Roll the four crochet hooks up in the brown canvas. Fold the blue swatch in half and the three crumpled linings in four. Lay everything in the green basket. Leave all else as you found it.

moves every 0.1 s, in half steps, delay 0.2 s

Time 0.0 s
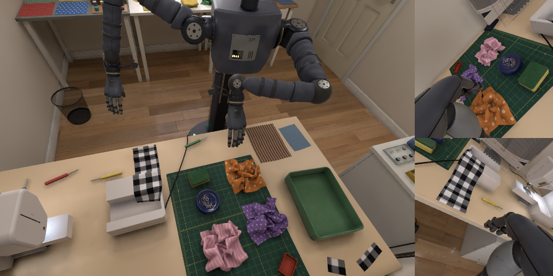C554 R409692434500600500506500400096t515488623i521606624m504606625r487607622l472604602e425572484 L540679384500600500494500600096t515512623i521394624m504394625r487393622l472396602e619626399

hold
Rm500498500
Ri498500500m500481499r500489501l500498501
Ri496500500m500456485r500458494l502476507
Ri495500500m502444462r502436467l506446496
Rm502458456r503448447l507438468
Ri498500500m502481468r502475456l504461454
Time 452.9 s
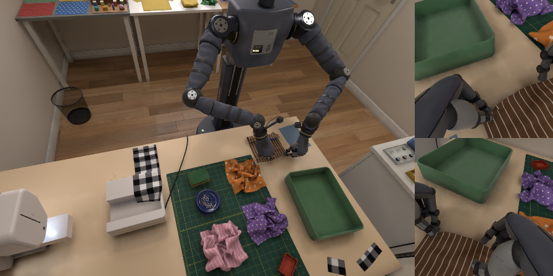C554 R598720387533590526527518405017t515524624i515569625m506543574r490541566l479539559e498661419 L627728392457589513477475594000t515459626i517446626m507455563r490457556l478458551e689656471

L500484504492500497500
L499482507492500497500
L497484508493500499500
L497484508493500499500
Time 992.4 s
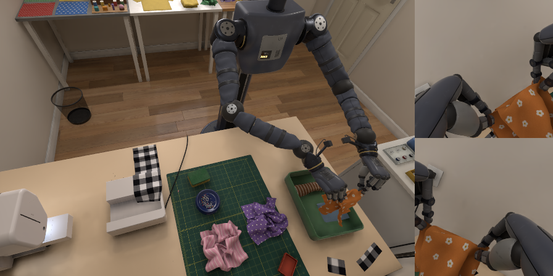C554 R638679313545577455529440425000t516540625i516555626m507545562r490543556l478541551e540654395 L668679321483577439489560579000t516465625i517452625m506455562r490457556l478458551e685659449

hold
hold
R498496505502500499500 L498496505501500502500
R496490513504500500500 L497490515504500503500
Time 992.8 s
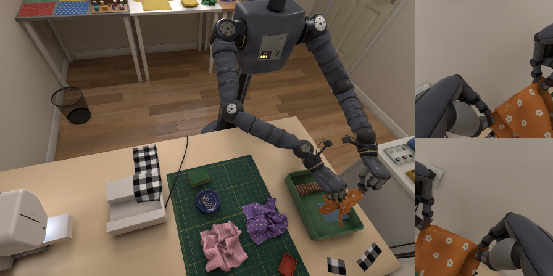C554 R638679314545577455529440425000t516540625i516555626m507545562r490543556l478541551e540654395 L668679321483577439489560579000t516465625i517452625m506455562r490457556l478458551e685659449

R494486519505500502500 L495486521505500502500
R493484522505500502500 L494484523507500501500
R495484525506500503500 L492486524507500501500
R493484526508500503500 L492486524508500503500
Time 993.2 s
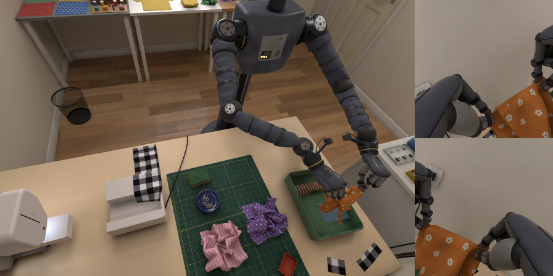C554 R637677316545579458529442424000t516540625i516555626m507545562r490543556l478541551e537653394 L667676324482579441488558581000t516465625i517452625m506455562r490457556l478458551e687660451

R494484528508500503500 L491484527508500503500
R492486529508500503500 L491482530508500503500
R492486531508500503500 L492484531508500503500
R491486534508500503500 L492486531508502503500
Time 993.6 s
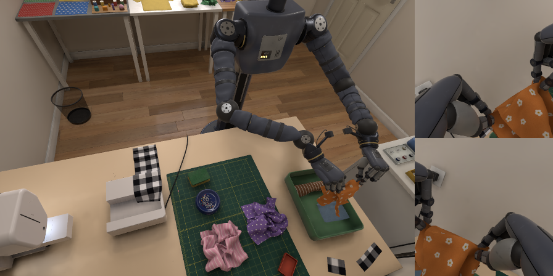C554 R636674322543582462530447420000t516540625i516555626m507545562r490543556l478541551e533652393 L665673330481582445487553584000t516465625i517452625m506455562r490457556l478458551e690660454

R491486534510500502500e481490494 L491490534508502503500
R491490534510500502500 L490492537510500502500
R490492537511500503500 L488494538510500502500
R487496540511500503500 L489494540511500503500
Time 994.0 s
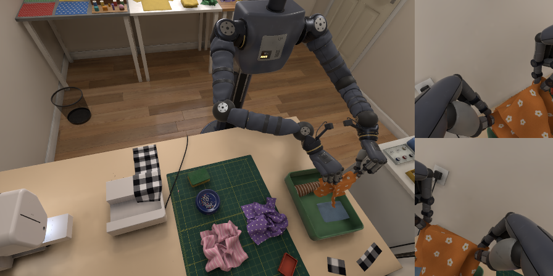C554 R634671330542585467530453417000t516540625i516555626m507545562r490543556l478541551e529651392 L663671338480584451486548587000t516465625i517452625m506455562r490457556l478458551e693659458

R488498542511500503500 L487498540511500503500
R486500543511500503500 L486500543511500503500
R485500544511500503500 L485500544511500503500
R484502547511498503500e480498501 L484502547511500503500
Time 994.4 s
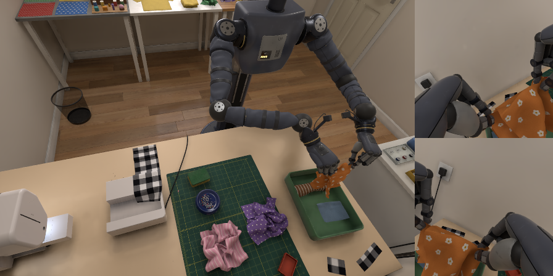C554 R631671339540588474531460414000t516540625i516555626m507545562r490543556l478541551e526651392 L661670346478588457485541590000t516465625i517452625m506455562r490457556l478458551e696659463

R485502549511498503500e480498501 L483504549511502503500
R483502549511500503500e483502502 L483502549513502502500
R481504550511500503500e484504504 L481502550513500502500
R481504550513500502500e484504504 L481502550511500503500t500484495i502513494
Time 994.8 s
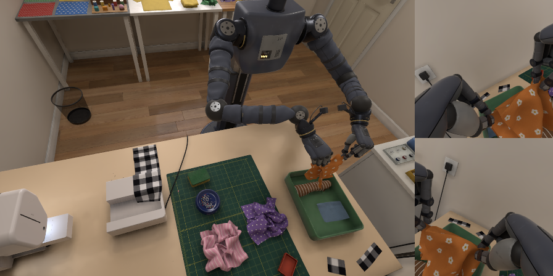C554 R628671349538590481532467411000t516540625i516555626m507545562r490543556l478541551e522652393 L658671357476590464485533593000t516465625i517452625m506455562r490457556l478458551e699659468

R481504550513500502500t501515495i502487495e486504503 L481504550511500503500t500483495i502514494
R482504552512500505500t501513495i502488495 L481506550513500502500t499486496i500512495
R481504550512500505500 L481504550513500502500t498486495
R483506549513500502500t501515495i502487495 L481504550513500502500
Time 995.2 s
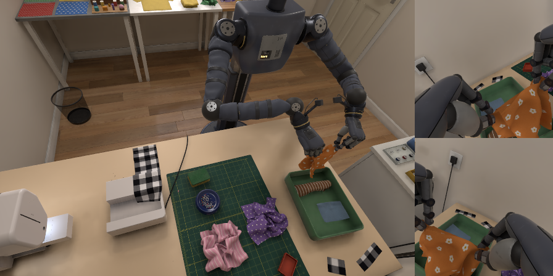C554 R624672361537592488533476409000t516540625i516555626m507545562r490543556l478541551e519653394 L654672368474592471484525595000t519464625i523451625m506455562r490457556l478458551e701659473

R483508549511500503500t500513496i501488496 L481508550511502503500
R484508551508500503500 L483508549509502504500
R484510551508500503500i502488496 L484512551508500503500
R484514551508500503500e490508507 L484514551508500503500
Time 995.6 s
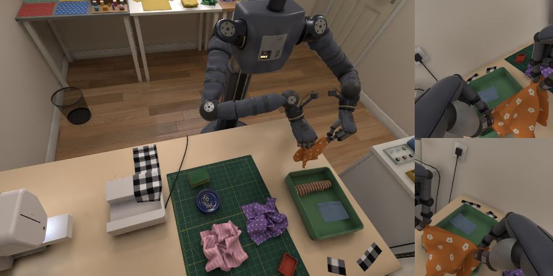C554 R620673372534594496533484407000t515541625i516556626m507545562r490543556l478541551e517655395 L650673379472594479484517597000t515465625i517452625m506455562r490457556l478458551e703658478

R484518551508500503500e489508508 L484516551507500501500
R483520549508500503500e489512510 L483518549507500501500
R483520549508500503500 L483520549508500503500
R485520549508498503500 L485522549508500503500
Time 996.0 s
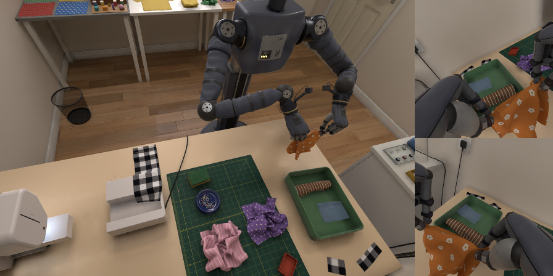C554 R617676382534594500533489406000t515541625i516556626m507545562r490543556l478541551e515657397 L647676389471594483483512598000t515465625i517452625m506455562r490457556l478458551e704658483

R486520548506498503500 L486520546508500503500
R487520545505500502500 L487520545508502503500
R488520542507500501500 L486520543507502501500
R487520540508500503500 L487520540507500501500
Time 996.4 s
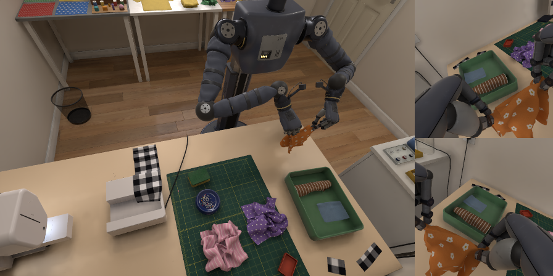C554 R614681392532595505534494406000t515541625i516556626m507545562r490543556l478541551e513660400 L643681400470595488483507598000t515465625i517452625m506455562r490457556l478458551e705658489

R488518538506500503500e497510508 L488518538505500502500
R492516536505500502500e497510508 L491516534505500502500
R492514533505500502500e497510508 L491516534505500502500
R492514531e498510510 L492514531505500502500
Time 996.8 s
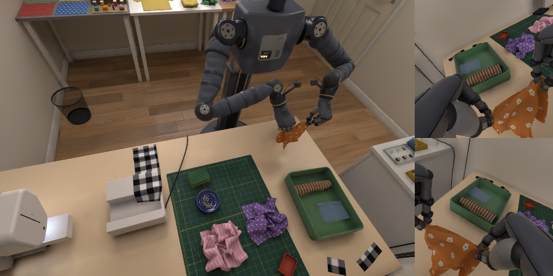C554 R611685402531595510533499406000t515541625i516556626m507545562r490543556l478541551e512664403 L641685410468595493483501599000t515465625i517452625m506455562r490457556l478458551e706657496

R491512530503500501500e498512510 L491514530
R492512529504500500500e498512510 L492514529504500500500
R493512526 L493512526504500500500
R494512523503500501500 L494510523
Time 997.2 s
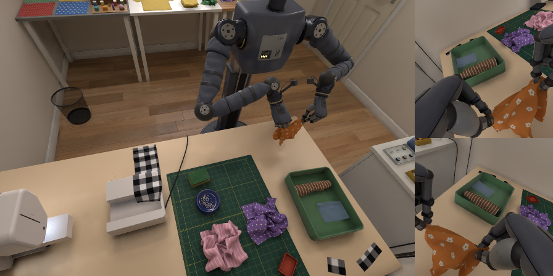C554 R610688408530595513533502406000t515541625i516556626m507545562r490543556l478541551e512666405 L639688416468595496483498599000t515465625i517452625m506455562r490457556l478458551e707657499

R493510522503500501500 L493510522503500501500e505490513
R495510521503500501500 L495510521503500501500
R494510519503500501500 L495510516503500501500
R496510518503500501500 L496512513504500503500
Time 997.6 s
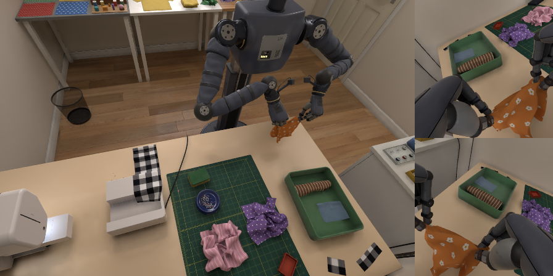C554 R608690414530594515533505406000t515541625i516556626m507545562r490543556l478541551e511668407 L638691422467595498483496598000t515465625i517452625m506455562r490457556l478458551e708655503

R496508513503500501500 L497508508
R496506513
R496504509
L500500500
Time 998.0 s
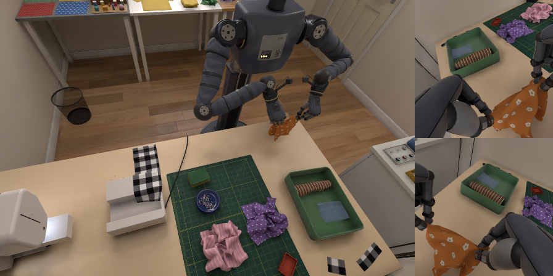C554 R607692418529594517533506406000t515541625i516556626m507545562r490543556l478541551e511670409 L637693424466594500483494598000t515465625i517452625m506455562r490457556l478458551e708655505

R500502500
hold
hold
hold
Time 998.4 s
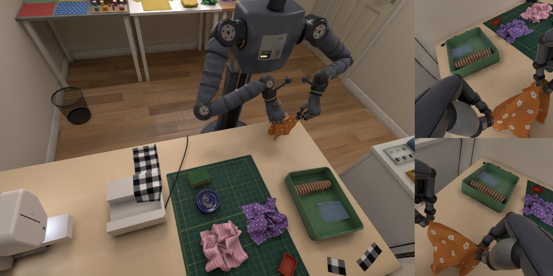C554 R607693419529594517533507406000t515541625i516556626m507545562r490543556l478541551e511670409 L637693424466594500483494598000t515465625i517452625m506455562r490457556l478458551e708655505

hold
hold
hold
R501504497 L502506499
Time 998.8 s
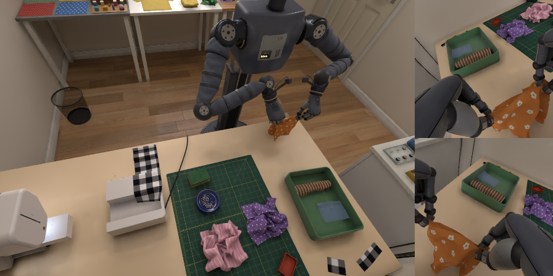C554 R607693419529594517533507406000t515541625i516556626m507545562r490543556l478541551e511670409 L637693424466594500483494598000t515465625i517452625m506455562r490457556l478458551e708655505

R502510495 L501512497
R502514490 L502514495
R503514489 L502514495
R502514487 L501516493
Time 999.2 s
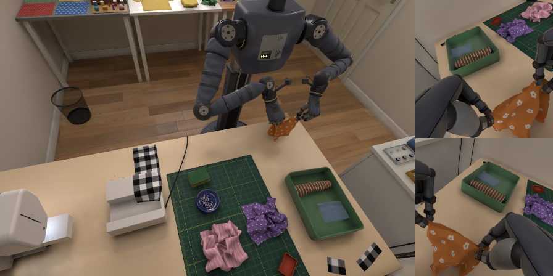C554 R607695418529594517533507406000t515541625i516556626m507545562r490543556l478541551e510670410 L637695424466594500483494598000t515465625i517452625m506455562r490457556l478458551e707655505

R502514487 L503516492
R503514485 L503516489
R504514482 L503516489
R503514480 L503514485
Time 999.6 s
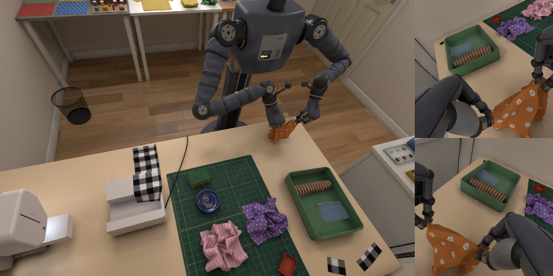C554 R608698415529594517533507406000t515541625i516556626m507545562r490543556l478541551e509670410 L638698422466594500483494598000t515465625i517452625m506455562r490457556l478458551e707656505

R505512479503500501500 L506512481
R506510477e501492488 L506510477502500499500
R508510476e501490488 L507510474
R507512474 L508510471
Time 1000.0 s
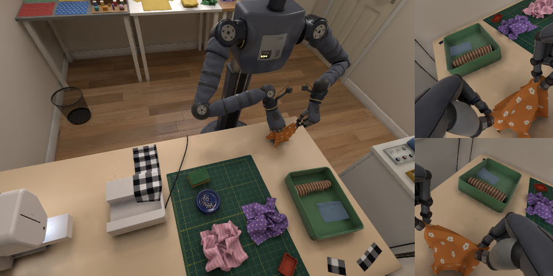C554 R609701410529594518533508406000t515541625i516556626m507545562r490543556l478541551e509669409 L639701418467594501483493598000t515465625i517452625m506455562r490457556l478458551e705659502

R507512474 L508510471501500502500
R507512474 L507512474
R507514474502500499500 L507514474
R507516474 L507516474
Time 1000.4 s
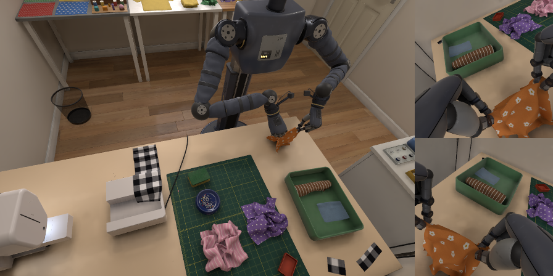C554 R611703405529594518533508406000t515541625i516556626m507545562r490543556l478541551e509668408 L640703412466594502483492598000t515465625i517452625m506455562r490457556l478458551e704661499

R506518477 L508518476502500499500
R507520478 L507522478
R505524479501500502500 L505522479
R505524479 L505522479500500500500
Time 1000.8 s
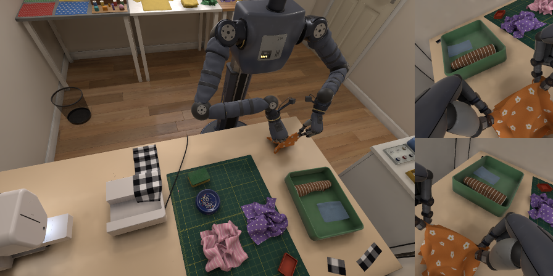C554 R612707399529594519533509406000t515541625i516556626m507545562r490543556l478541551e509668408 L642707407466594503483491598000t515465625i517452625m506455562r490457556l478458551e702663495

R505522479 L505524479
R505522479 L505524479
R505524479502500499500 L506522481
R505522479 L506520481
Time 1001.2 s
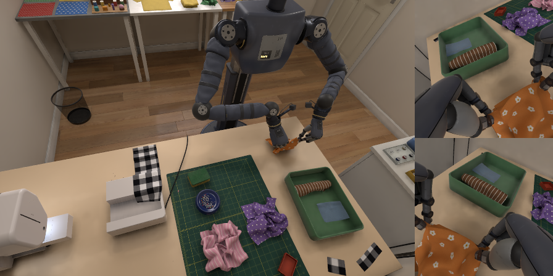C554 R613712395528594520533510406000t515541625i516556626m507545562r490543556l478541551e510669408 L643713402466594503484491598000t515465625i517452625m506455562r490457556l478458551e700666493

R505520479 L507518478502500499500
R506518481 L507518478
R503516480e506496495 L505518479
R503516480e507494492 L504516482
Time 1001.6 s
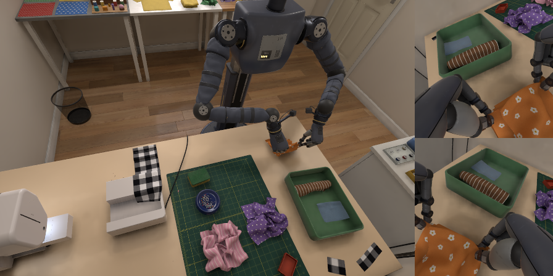C554 R614717390528594521534511406000t515541625i516556626m507545562r490543556l478541551e511669408 L644717398466594504484490598000t515465625i517452625m506455562r490457556l478458551e698668490

R504514482e507498496 L504514482
R505514484 L504514482
R505512484 L505514484
R503512485 L506512486
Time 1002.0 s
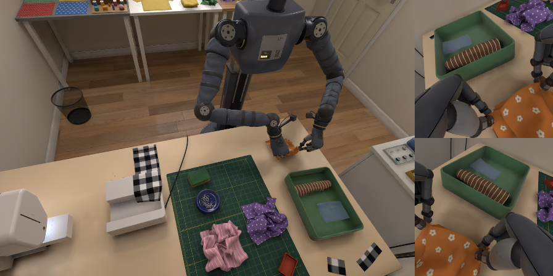C554 R615720386528594521533510406000t515541625i516556626m507545562r490543556l478541551e512669407 L645720394466594504484490598000t515465625i517452625m506455562r490457556l478458551e697669487

R503512485 L504510487
R504510487 L502508487
R503508489 L502508487
R502504495
